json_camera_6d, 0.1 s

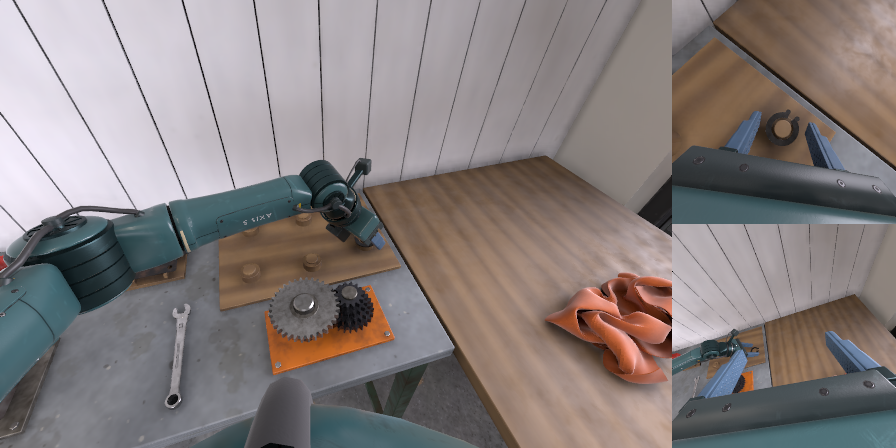R 339 -133 242, -20 -15 97, 98 -11 19, 110. L 62 21 630, 39 37 84, 68 50 -54, 62. Base. Head -8 43. Camera 476, 0 -73 -68
{"right": {"position": [0.339, -0.133, 0.242], "rotation": [-0.084, -0.983, -0.166, 0.976, -0.114, 0.186], "gripper": 0.110}, "left": {"position": [0.062, 0.021, 0.630], "rotation": [0.619, -0.783, 0.054, 0.679, 0.500, -0.537], "gripper": 0.062}, "base": [0.000, 0.000, 0.000], "head": [-0.139, 0.751]}

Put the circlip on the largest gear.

{"right": {"position": [0.339, -0.133, 0.242], "rotation": [-0.084, -0.983, -0.165, 0.976, -0.114, 0.186], "gripper": 0.110}, "left": {"position": [0.062, 0.022, 0.631], "rotation": [0.619, -0.783, 0.053, 0.679, 0.501, -0.536], "gripper": 0.062}, "base": [0.000, 0.000, 0.000], "head": [-0.140, 0.751]}
